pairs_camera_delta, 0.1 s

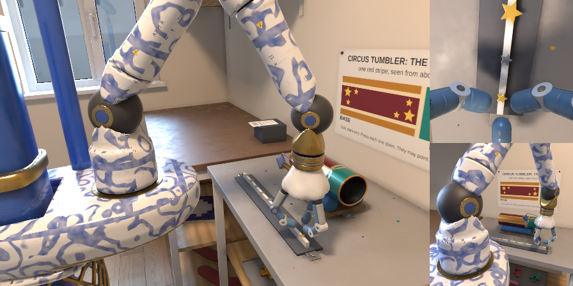R 185 180 648, 4 92 38, 99 3 -16, 20, tips 0 -18 133, 15 9 132, -15 9 133. Base. Camera 429, -6 -95 -32

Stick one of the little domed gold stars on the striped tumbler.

position x=+0 y=+3 z=+0 rotation rx=+0.1 ry=-0.3 rz=+0.1 grip=+1 thumb thumb_x=+0 thumb_y=+0 thumb_z=+0 index index_x=+1 index_y=+0 index_z=+0 middle middle_x=-1 middle_y=+0 middle_z=+0 | base forward=+0 left=+0 turn_left=+0.0
